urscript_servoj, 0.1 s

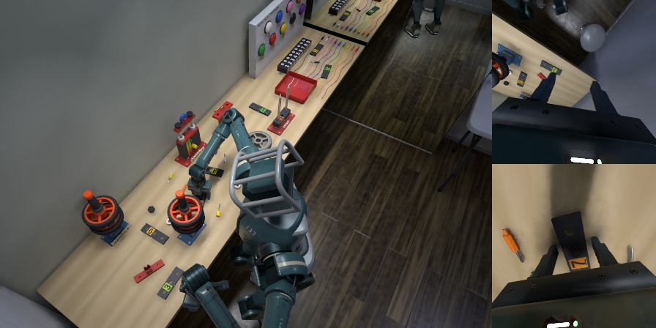R joints 69 88 -101 127 -110 64 156, 290 -359 14, 1 3 -100, -92 38 0, 66. L joints 133 60 -95 119 120 -102 39, 343 234 378, 12 -5 -99, 38 92 0, 66. Torso joints 371. Base. Camera 229 562 1521, -11 -58 -81, -98 20 -1
servoj([1.2094, 1.5313, -1.7599, 2.2095, -1.9151, 1.1200, 2.7167]) # right
rq_move(102) # right
servoj([2.3297, 1.0550, -1.6592, 2.0742, 2.1021, -1.7747, 0.6868]) # left
rq_move(102) # left
set_torso([0.371])
set_base([0.000, 0.000, 0.0000])

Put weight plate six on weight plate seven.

servoj([1.2215, 1.5504, -1.7438, 2.2274, -1.8961, 1.1429, 2.7069]) # right
set_base([0.000, 0.000, 0.0001])
